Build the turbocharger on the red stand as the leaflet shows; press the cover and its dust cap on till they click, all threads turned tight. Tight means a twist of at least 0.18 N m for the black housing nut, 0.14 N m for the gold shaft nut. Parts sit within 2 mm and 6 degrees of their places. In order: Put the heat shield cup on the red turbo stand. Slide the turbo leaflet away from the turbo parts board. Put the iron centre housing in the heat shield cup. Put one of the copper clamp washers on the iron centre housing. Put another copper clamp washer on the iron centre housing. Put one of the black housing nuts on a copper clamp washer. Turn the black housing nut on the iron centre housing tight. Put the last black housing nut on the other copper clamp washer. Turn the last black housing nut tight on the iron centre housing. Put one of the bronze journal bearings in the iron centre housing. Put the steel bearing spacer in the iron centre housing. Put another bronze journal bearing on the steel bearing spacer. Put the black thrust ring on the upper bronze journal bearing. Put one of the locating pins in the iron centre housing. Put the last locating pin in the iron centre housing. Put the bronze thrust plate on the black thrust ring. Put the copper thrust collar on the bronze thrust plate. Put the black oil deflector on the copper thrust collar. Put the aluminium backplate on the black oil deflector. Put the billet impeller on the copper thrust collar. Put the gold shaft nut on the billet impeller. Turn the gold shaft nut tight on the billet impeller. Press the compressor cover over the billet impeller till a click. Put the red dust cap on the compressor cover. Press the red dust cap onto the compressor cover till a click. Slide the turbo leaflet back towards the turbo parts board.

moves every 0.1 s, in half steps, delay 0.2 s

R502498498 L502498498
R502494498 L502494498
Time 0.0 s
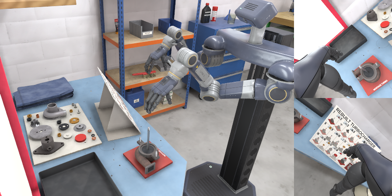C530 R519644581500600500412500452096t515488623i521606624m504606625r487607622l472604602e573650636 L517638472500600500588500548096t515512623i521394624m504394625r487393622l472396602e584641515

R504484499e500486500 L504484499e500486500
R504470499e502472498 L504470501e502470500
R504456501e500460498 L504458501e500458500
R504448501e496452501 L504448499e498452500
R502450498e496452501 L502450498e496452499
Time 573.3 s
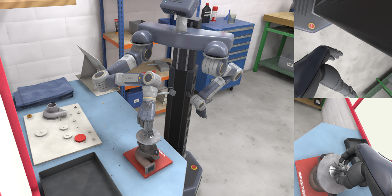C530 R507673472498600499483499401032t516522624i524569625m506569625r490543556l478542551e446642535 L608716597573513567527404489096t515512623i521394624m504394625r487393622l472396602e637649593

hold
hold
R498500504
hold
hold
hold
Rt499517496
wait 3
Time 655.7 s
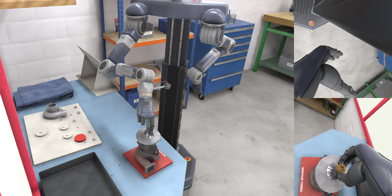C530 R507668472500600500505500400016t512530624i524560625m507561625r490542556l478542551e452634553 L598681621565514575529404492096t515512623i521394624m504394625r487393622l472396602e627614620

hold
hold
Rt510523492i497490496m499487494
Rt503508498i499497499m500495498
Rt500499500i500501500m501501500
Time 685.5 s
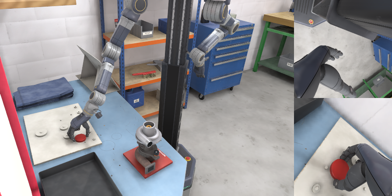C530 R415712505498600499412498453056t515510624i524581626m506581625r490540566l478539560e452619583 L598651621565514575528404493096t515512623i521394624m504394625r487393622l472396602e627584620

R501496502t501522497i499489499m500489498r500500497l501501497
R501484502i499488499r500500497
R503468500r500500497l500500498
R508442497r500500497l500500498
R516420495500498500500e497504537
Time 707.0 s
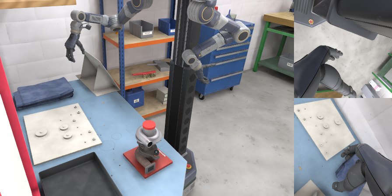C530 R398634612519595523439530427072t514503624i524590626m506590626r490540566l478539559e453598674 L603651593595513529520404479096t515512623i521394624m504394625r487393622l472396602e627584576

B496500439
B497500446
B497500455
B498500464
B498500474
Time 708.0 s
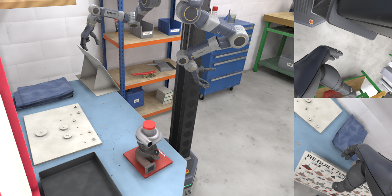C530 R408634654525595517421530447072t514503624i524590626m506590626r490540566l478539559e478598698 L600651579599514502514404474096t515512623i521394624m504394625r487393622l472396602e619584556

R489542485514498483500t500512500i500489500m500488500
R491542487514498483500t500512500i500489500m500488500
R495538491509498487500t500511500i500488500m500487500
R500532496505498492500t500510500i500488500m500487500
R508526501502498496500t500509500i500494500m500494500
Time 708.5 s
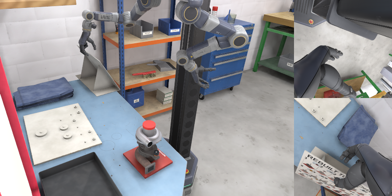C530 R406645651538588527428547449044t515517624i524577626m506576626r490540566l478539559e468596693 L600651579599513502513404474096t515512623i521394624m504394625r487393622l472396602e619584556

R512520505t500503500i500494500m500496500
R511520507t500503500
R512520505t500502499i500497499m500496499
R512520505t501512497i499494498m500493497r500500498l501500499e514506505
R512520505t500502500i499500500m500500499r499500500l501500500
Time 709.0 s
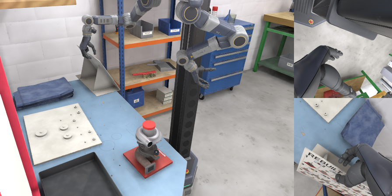C530 R408651653540587528429549449026t515525624i524566626m506567626r490540566l478539559e471599692 L600651579599514502514404474096t515512623i521394624m504394625r487393622l472396602e619584556

R512518505i500501501r500500501
R512518505r500500501
hold
R504502500
hold
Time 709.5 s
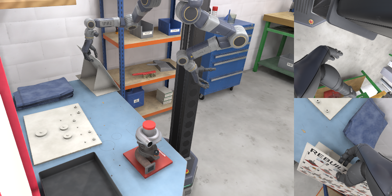C530 R410656654539587528429549449024t515528624i524566626m506566625r490540566l479539559e474601693 L600651579599514502514404474096t515512623i521394624m504394625r487393622l472396602e619584556

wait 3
R502498498
hold
hold
Rt500505500i500495500m500497501
Rt500506500i500494500m500496501
R502498498i500493499m500496500
Rt500505500i500493500m500494500
Rt500504500i500494500m500494500
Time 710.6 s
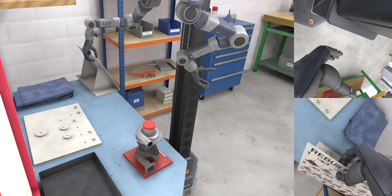C530 R410656654539587528429549449016t515532624i524561626m506564626r490540566l479539559e474601693 L600651579599514502514404474096t515512623i521394624m504394625r487393622l472396602e619584556

Rt500504500i500495500
Rt500504500i500494500m500494500
Rt500504500m500494500
Rt500505500m500494500
Rt500507498i498494498m500497498
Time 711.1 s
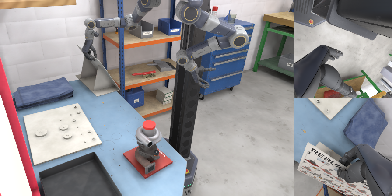C530 R410656654539587528429549449002t515537625i524554626m506555626r490540566l479539559e474601693 L600651579599514502514404474096t515512623i521394624m504394625r487393622l472396602e619584556

Rt502522490i496487494m499492494r500500497l500500498
Rt505534481i495481491m499486490
Rt505536479i494480490m499484490r500500497l500500497
R500498496t505536480i495479490r500500497
R506498482500502500500r500500497l501501498
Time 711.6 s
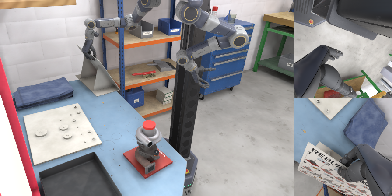C530 R410656654539587528429549449000t515540624i523552626m505552624r490540563l479540557e474601693 L600651579599514502514404474096t515512623i521394624m504394625r487393622l472396602e619584556

R511498469r500500497l501501498
R514496461r500500497l500501498
R514496457500502500500
R515498449r500501497l500500498
R518498440502504500500e486504482
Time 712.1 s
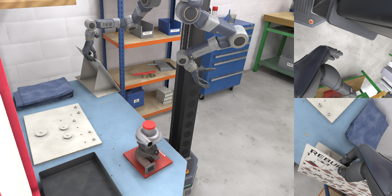C530 R413656646540588527428548450000t515540624i524551626m506552624r490540559l479541554e473603690 L600651579599513502513404474096t515512623i521394624m504394625r487393622l472396602e619584556

R523498432l500501498e482504480
R525498428500504500500e482508474
R523498426500506500500r499501499e481510470
R523498426500506500500e479508468
R523498426500504500500e479506468
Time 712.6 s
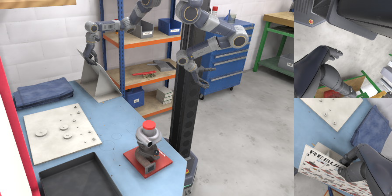C530 R418656628541587527426549453000t515540624i524551626m506552624r490541557l478542552e468605684 L600651579599513502513404474096t515512623i521394624m504394625r487393622l472396602e619584556

R523498426500504500500t506536480r500502499l500500499e478506464
R525498428500504500500e478506462
R525498428498504500500e478506460
R525498428498506500500e478504458
R527498428500506500500e476502455
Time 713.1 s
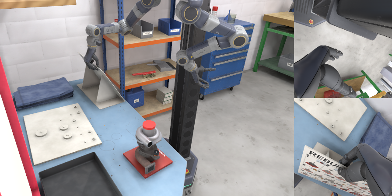C530 R424656607542587525425548456000t515540624i524551626m506552624r490543556l478542551e462606673 L600651579599514502514404474096t515512623i521394624m504394625r487393622l472396602e619584556

R527498428500504500500e477500451
R527498428500504500500e479498450
R527498428500504500500e481498448
R527498430500506500500e483498448
R529498431e483496446
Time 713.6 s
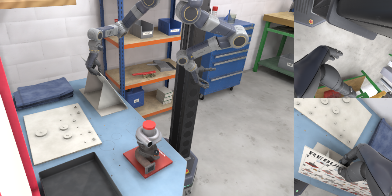C530 R431656587543587523423549459000t515540624i524551626m506552624r490543556l478542551e456606660 L600651579599513502513404474096t515512623i521394624m504394625r487393622l472396602e619584556

R531498429498504500500e485494444
R531498429498506500500e488492442
R531498431
R531498431500504502500m499485492
R531498431500506500500
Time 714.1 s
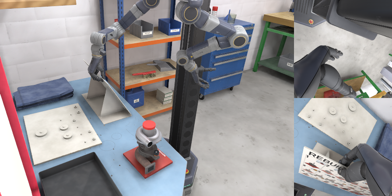C530 R439656567544587521421549462000t515540624i524551626m506552624r490543556l478542551e452604644 L600651579599513502513404474096t515512623i521394624m504394625r487393622l472396602e619584556

R531498431
R531498433500504500500
R533500433500506502500e502482438
R531498433498506502500e504480438
R528498439498504500500
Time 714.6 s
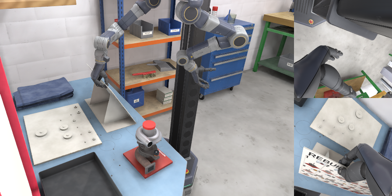C530 R448656548545587520419549466000t514540624i524551626m506553625r490543556l478542551e452601625 L600651578599514502514404474096t515512623i521394624m504394625r487393622l472396602e619584556

R525500446
R523500454498504500500
R518498466
R510498483
hold
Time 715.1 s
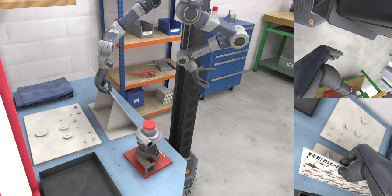C530 R454656533545587518418549469000t514540624i524551626m506553625r490543556l478542551e456597611 L600651578599514502514404474096t515512623i521394624m504394625r487393622l472396602e619584556

hold
hold
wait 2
R501500506
hold
hold
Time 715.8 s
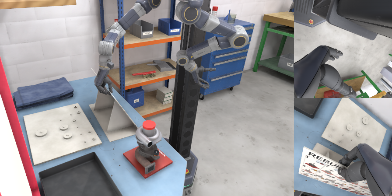C530 R454656532545588518418548468000t515540624i524551626m506553625r490543556l478542551e456597611 L600651578599514502514404474096t515512623i521394624m504394625r487393622l472396602e619584556

R500500504t507536479i494479489
hold
Rt506530485i495483492m499488493
Rt502512496i499493498m500495498
Rt500499500i500501500m500501500
R502500502t499498500i500502500m499502500
Rt500498500i500507501m500503500
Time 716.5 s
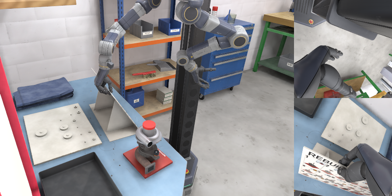C530 R454656533545588518418548468000t515538624i524551626m507553625r490543556l478542551e456597611 L600651578599514502514404474096t515512623i521394624m504394625r487393622l472396602e619584556

Rt500497500i501506501m500504500
Rt500490500i500516500m500511501r500499502l500499501
Rt500481499i500522499m499518500r500498506l501498505
Rt500484500i500519499m500518500r500498504l501499504
Ri500513499r500497504l501499506
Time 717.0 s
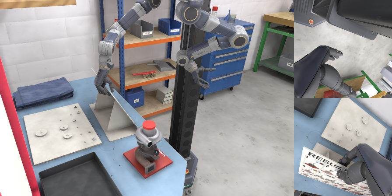C530 R454657533545587518418549469022t515527624i524563627m507565625r490542558l478541552e456597611 L600651578599514502514404474096t515512623i521394624m504394625r487393622l472396602e619584556

Rm500505500r500499505
Rl500499504
Rl500500502
Rr500500502
Rr500500501
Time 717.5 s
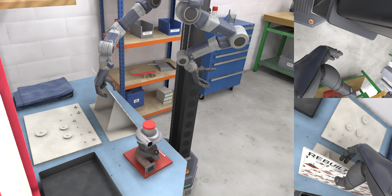C530 R454657533545587518418549468044t515517624i524576626m506576625r490540566l478539559e456597611 L600651578599514502514404474096t515512623i521394624m504394625r487393622l472396602e619584556

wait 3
R500496502
R494482497
R484464494
R481456492
R481454492
R484450502497500506500e484478502
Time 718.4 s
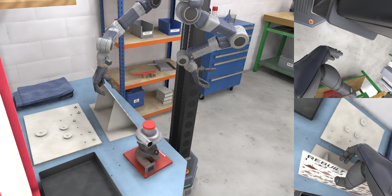C530 R451650531545588517418548468044t515517624i524576626m506576625r490540566l478539559e455594610 L600651578599514502514404474096t515512623i521394624m504394625r487393622l472396602e619584556

R488446517495500514500e478486522
R496446536492500521500e476500542
R503446551489500527500
R505450551491500527500
R506460541492500521500
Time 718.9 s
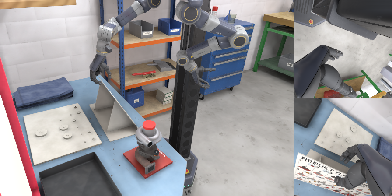C530 R448636537531594512412533466044t515517624i524576626m506576625r490540566l478539559e449592618 L600651578599514502514404474096t515512623i521394624m504394625r487393622l472396602e619584556

R504476522495500512500
R503492508
hold
hold
hold
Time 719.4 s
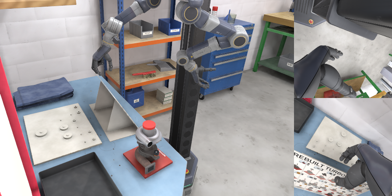C530 R448631542521597508409522465044t515517624i524576626m506576625r490540566l478539559e447593623 L600651578599514502514404474096t515512623i521394624m504394625r487393622l472396602e619584556

hold
hold
hold
hold
hold
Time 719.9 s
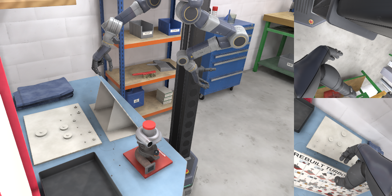C530 R448631542521597508409523465044t515517624i524576626m506576625r490540566l478539559e447593623 L600651578599514502514404474096t515512623i521394624m504394625r487393622l472396602e619584556

hold
hold
hold
hold
hold
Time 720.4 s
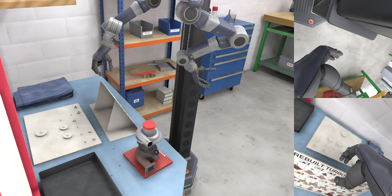C530 R448631542521597508409523465044t515517624i524576626m506576625r490540566l478539559e447593623 L600651578599514502514404474096t515512623i521394624m504394625r487393622l472396602e619584556

done
